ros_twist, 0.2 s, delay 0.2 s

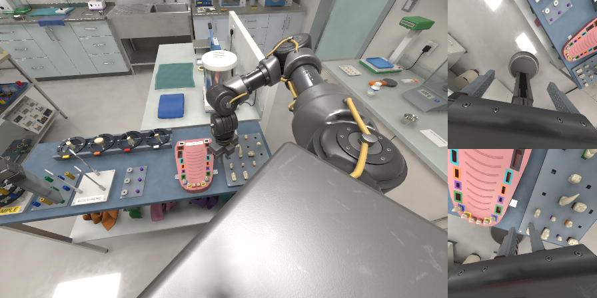R 384 -353 131, 0 0 -100, -11 -99 0, 26. L 371 112 463, 0 0 -100, 0 -100 0, 110. Base. Head -47 52. Camera 102 -55 716, 43 -45 -78, -73 -69 0

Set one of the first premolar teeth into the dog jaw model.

right_twist: {linear: {x: -0.060, y: -0.120, z: -0.005}, angular: {x: -0.01, y: 0.01, z: -0.73}}
right_gripper: {position: 0.026}
left_twist: {linear: {x: 0.000, y: 0.000, z: 0.000}, angular: {x: 0.00, y: 0.00, z: 0.00}}
left_gripper: {position: 0.110}
cmd_vel: {linear: {x: 0.000, y: 0.000}, angular: {z: 0.00}}
head: {pan: 0.00, tilt: 0.00}
